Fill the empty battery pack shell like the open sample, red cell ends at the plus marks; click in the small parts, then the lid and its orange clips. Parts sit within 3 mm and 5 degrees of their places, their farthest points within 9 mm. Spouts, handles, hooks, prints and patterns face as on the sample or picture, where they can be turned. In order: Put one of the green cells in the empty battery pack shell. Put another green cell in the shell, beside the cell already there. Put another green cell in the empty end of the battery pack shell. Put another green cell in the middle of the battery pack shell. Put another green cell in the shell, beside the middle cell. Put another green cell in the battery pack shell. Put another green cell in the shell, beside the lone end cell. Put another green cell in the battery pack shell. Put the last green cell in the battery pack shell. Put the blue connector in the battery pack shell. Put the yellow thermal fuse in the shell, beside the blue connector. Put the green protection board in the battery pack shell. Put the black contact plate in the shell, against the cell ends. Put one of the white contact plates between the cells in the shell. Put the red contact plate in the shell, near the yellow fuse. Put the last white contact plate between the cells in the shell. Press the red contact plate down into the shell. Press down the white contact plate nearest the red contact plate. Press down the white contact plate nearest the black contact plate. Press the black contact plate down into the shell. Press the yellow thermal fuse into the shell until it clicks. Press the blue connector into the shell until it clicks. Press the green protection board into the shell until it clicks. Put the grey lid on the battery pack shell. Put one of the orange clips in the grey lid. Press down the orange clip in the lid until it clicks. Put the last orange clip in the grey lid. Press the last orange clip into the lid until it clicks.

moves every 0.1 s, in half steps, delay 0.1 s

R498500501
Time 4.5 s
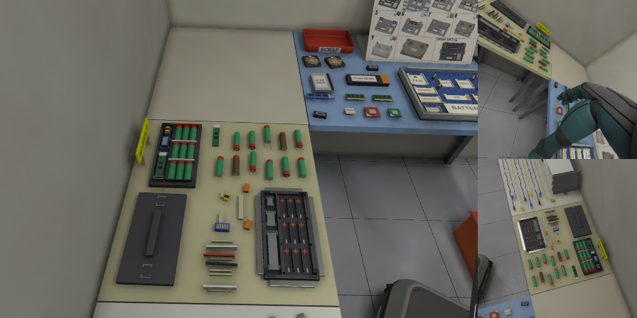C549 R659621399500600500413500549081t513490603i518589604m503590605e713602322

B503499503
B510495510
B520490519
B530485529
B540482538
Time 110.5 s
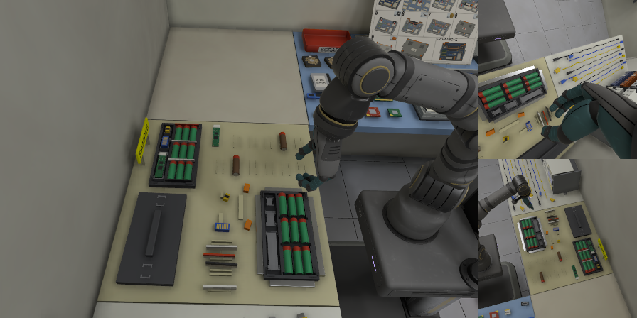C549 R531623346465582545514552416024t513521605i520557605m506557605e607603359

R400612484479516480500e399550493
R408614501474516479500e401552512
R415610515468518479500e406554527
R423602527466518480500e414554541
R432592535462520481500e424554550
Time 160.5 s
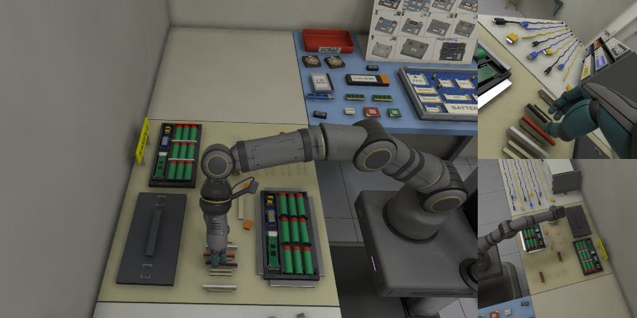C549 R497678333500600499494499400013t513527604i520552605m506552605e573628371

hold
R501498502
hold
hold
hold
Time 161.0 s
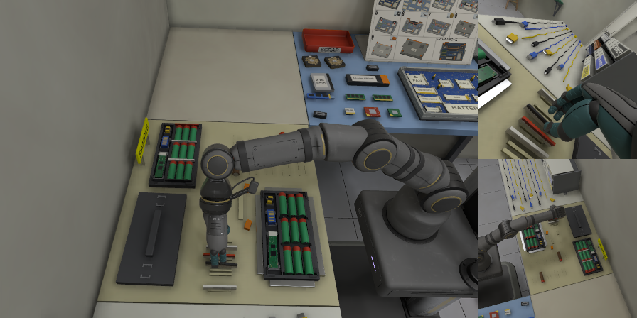C549 R497678333500600499494499400013t513527604i520552605m506552605e573628371

hold
R503512489503500501500
R506526479
R506536479
R504538488
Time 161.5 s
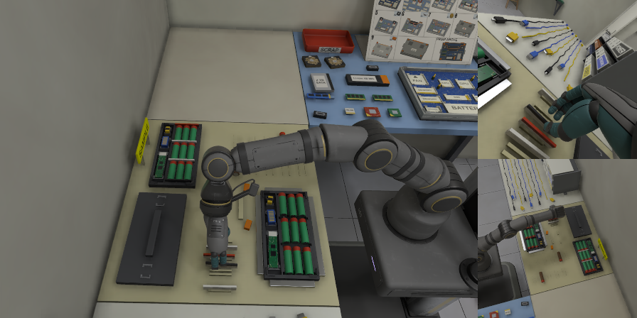C549 R498679331500600500494500400013t513527604i520552605m506552605e573628370

R501528496
hold
hold
hold
hold
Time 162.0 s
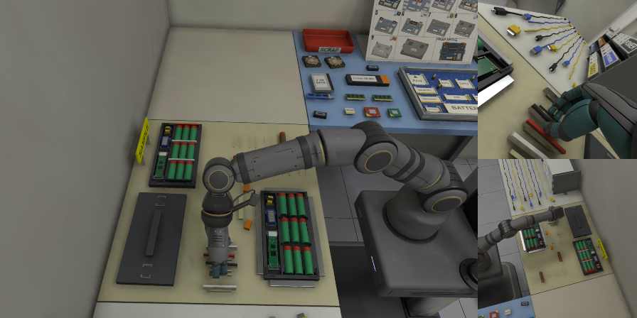C549 R498685330500600501494501400013t513527604i520552605m506552605e573628370

hold
hold
hold
R501498504
R502498506
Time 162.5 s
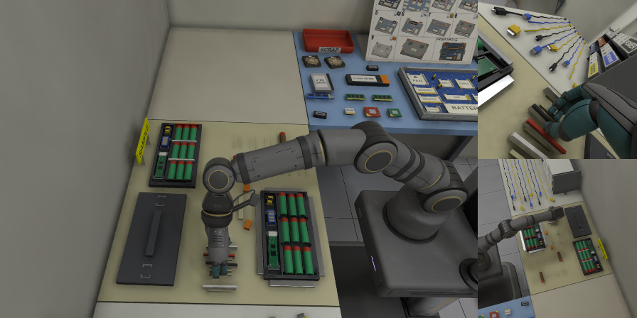C549 R498685330500600501494501400013t513527604i520552605m506552605e573628370

hold
hold
hold
hold
Rm500499500
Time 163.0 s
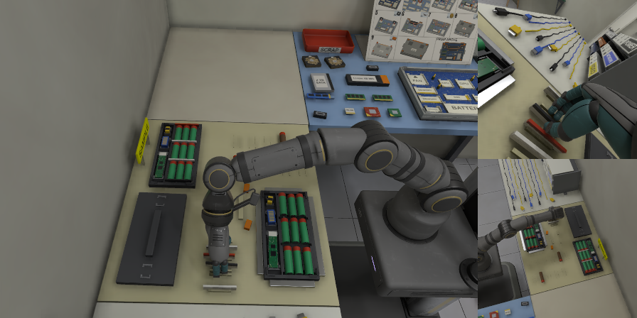C549 R498684330500600500494500400013t513527604i520552605m506552605e573628370

Rt500504500i500495500m500495500
hold
Rt500504500i500495500m500494500
Rt500504500i500495500m500494500
Rt500504500i500495500m500495500
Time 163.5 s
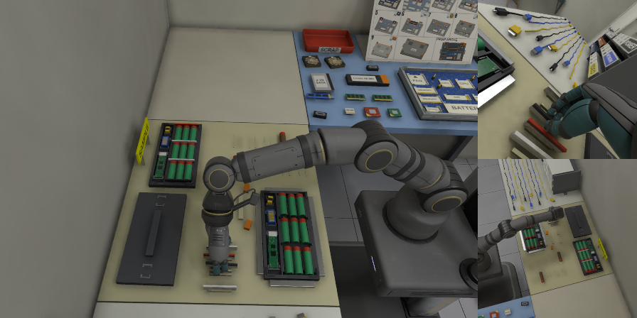C549 R498684330500600501494501400005t513530604i520548605m506547606e573628370

Rt499500500m500499499
Rt500504498i499499499m499498498
Rt501509496i499498498m499496497
Rt501510496i499498498
Ri499496498
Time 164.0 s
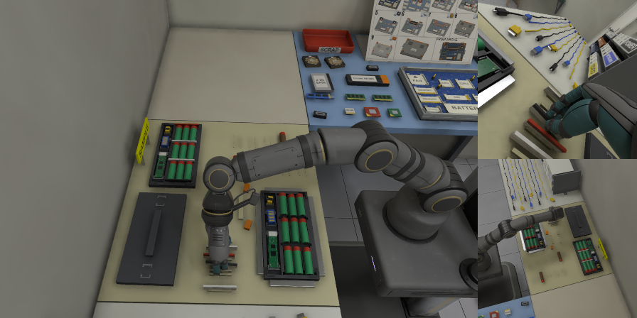C549 R498684330500600501494501400001t513532604i520545605m505544605e573628370

hold
Rt500508498
hold
hold
hold
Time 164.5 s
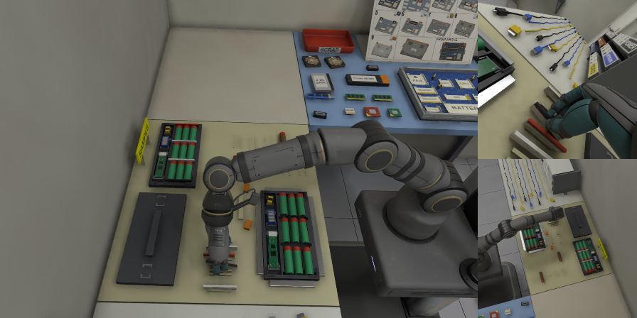C549 R498684330500600501494501400000t513532604i520546605m505544605e573628370

hold
R499496503
R501482502
R504466501
R525444498498498501500
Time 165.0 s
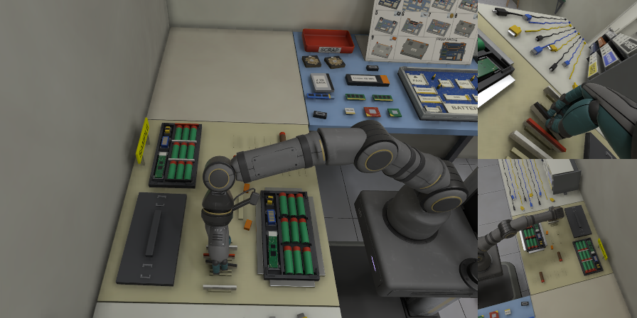C549 R498684330500600501494500400000t513532604i520546605m505544605e573628370

R551434496
R592448493496496501500
R627470490496496499500
R651488486496494499500
R658498486496494499500
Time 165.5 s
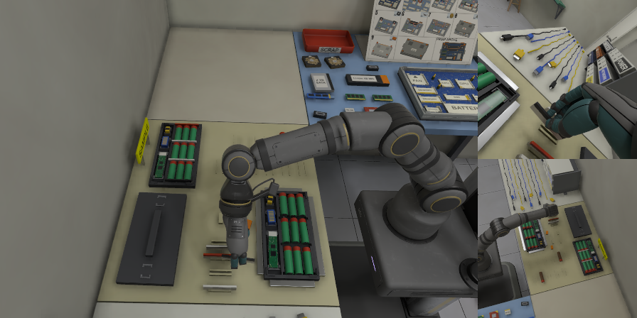C549 R510674329499600499496499400000t513532604i520546605m505544605e584615372

R649502487496494499500
R633508490
R594516492497496497500
R558524496
R525522498
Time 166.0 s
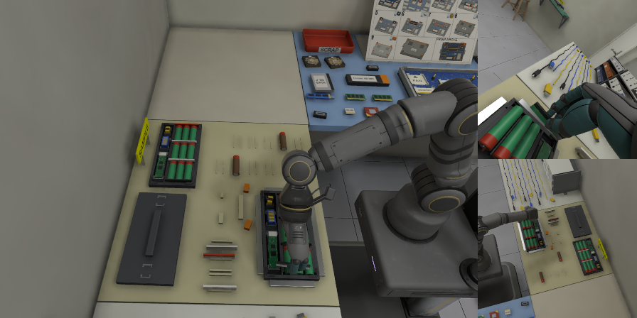C549 R539674326499600496499496400000t513532604i520546605m505544605e608602372

hold
hold
hold
hold
hold
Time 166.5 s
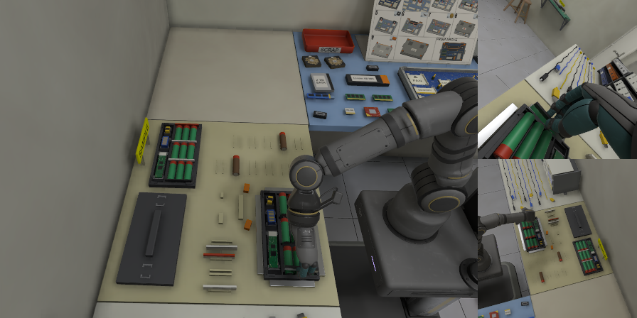C549 R542677326500600495500495400000t513532604i520546605m505544605e609601372

hold
hold
hold
hold
R499502498501496502500
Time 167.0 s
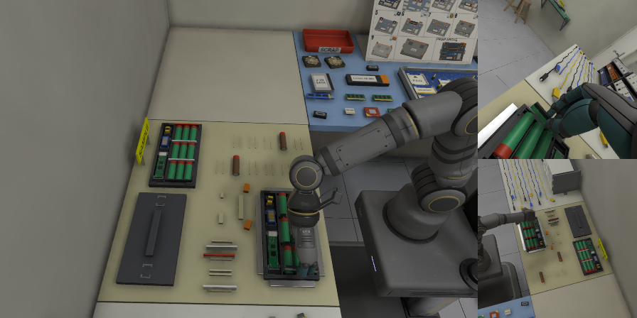C549 R542677326500600495500495400000t513532604i520546605m505544605e609601372

R501504496499492504500
R501504491499488504500
R501504491499488504500
R500510494501490502500
R499514498
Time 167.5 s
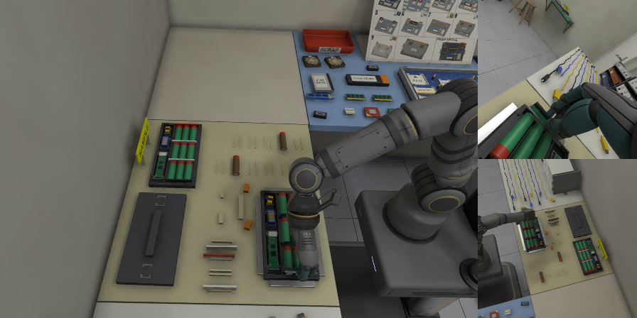C549 R542678325498600495505495400000t513532604i520546605m505544605e608602372

R499512504
R499508509
R499506511
R499506511
hold
